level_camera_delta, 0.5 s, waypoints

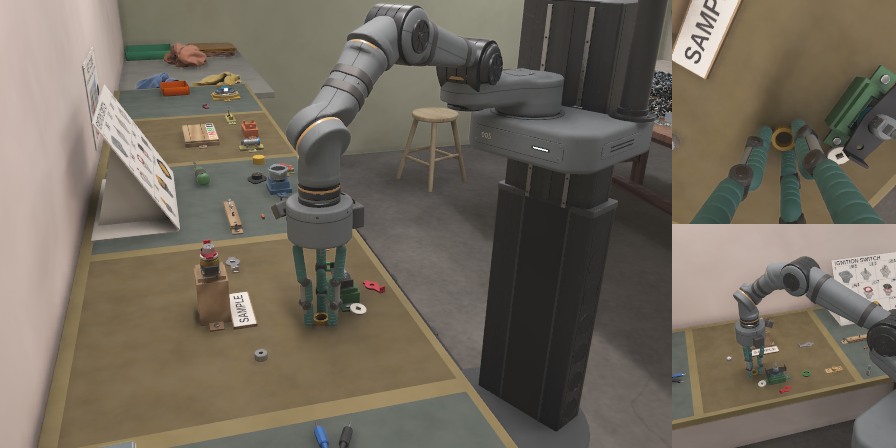R -27 546 892, 0 100 0, 2 0 100, 27. Base. Camera 562, 0 40 92, 100 0 0

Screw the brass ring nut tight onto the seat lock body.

R510430520501500500493 B500500500
